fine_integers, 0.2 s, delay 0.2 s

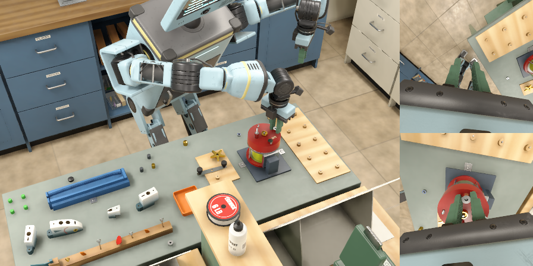R 519 49 137, 0 0 -100, 99 11 0, 17. L 368 328 220, 0 0 -100, 47 -88 0, 23. Base. Camera 1381 -948 1424, -56 43 -71, 62 78 -2
51870,4907,13656,-20995,-23367,-54,1678,36778,32783,22028,-30470,-7565,21,2283,0,0,0

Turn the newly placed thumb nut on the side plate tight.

51865,4907,13650,-24236,-19945,-73,0,36760,32732,22028,-30463,-7569,21,2283,1,1,0
